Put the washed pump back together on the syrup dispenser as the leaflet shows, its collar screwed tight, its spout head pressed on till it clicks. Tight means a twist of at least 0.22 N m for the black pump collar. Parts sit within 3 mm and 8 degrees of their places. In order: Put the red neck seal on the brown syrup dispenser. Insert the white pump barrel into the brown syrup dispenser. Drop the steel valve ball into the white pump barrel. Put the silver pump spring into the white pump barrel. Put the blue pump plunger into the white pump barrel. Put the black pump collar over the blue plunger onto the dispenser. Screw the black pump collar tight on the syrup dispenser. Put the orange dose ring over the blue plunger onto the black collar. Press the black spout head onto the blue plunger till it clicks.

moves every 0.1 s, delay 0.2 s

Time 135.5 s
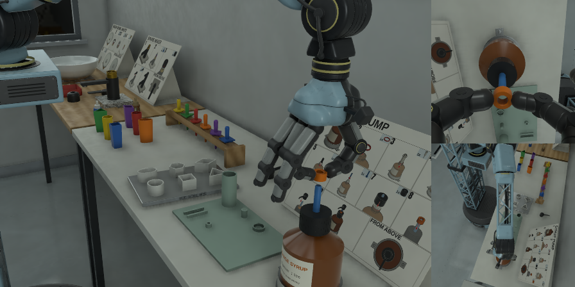C520 R546579428499600500406499466020t500477658i530595676m500520660r470598675e469458499

hold
R500504501501500500500
R500508501
R499510500501500501500
R500509500
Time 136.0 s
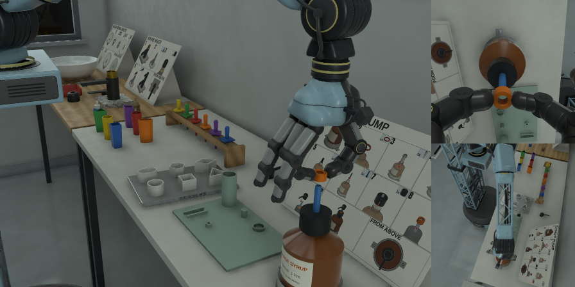C520 R546580429499600501406500466020t500477658i530595676m500520660r470598675e469459499

R500509500
R499511500
R499517500
R500522500
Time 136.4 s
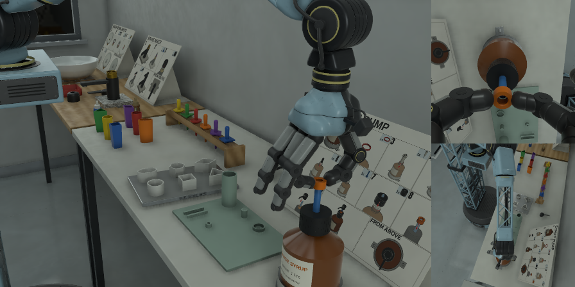C520 R546585429499600501406499466020t500477658i530595676m500520660r470598675e471462498

R500521500
R500516500
R499510500500500499500
R500506500
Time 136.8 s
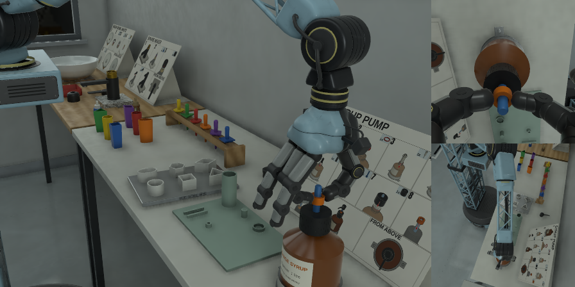C520 R546592429498600501406499466020t500477658i530595676m500520660r470598675e473466497

R500503500
hold
hold
hold
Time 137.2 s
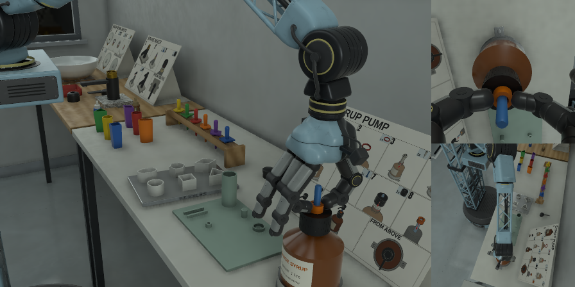C520 R546595429499600501406500466020t500477658i530595676m500520660r470598675e473466496

Rt500503499m500494498
Rt500501499m500498499
Rt500499500m500501500
hold
Rt500499500
